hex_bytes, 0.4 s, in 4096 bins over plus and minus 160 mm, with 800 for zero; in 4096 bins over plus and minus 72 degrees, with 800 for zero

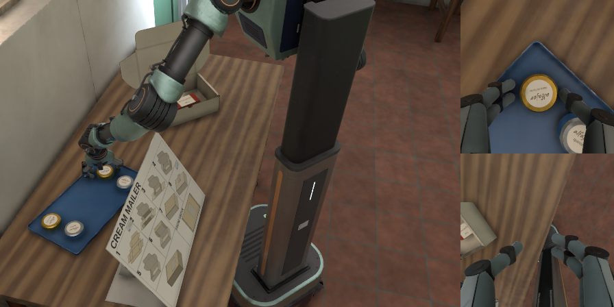R 224 951 1540, -13 99 -2, 98 14 11, 44, tips 0 -31 146, 12 30 146, -12 30 146. L -374 1139 1059, -7 94 33, 98 0 22, 67, tips 0 42 145, 12 -42 146, -12 -43 146. Base. Camera 1944, 3 70 72, 100 -5 0

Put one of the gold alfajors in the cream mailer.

800800800800800800A548008008008008008008008008008008008008008008009548007A380180085B80080084C7FA800800800
